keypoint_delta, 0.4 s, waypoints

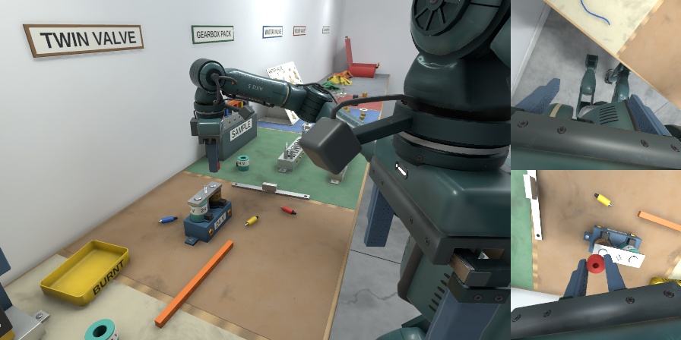R -100 299 631, 1 100 1, 4 1 -100, 26. L 125 195 177, 0 100 0, 2 0 100, 110. Base. Camera 453, 0 45 89, 100 0 0

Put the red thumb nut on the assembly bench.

R523511552516499489487500511 L500500500 B500500500
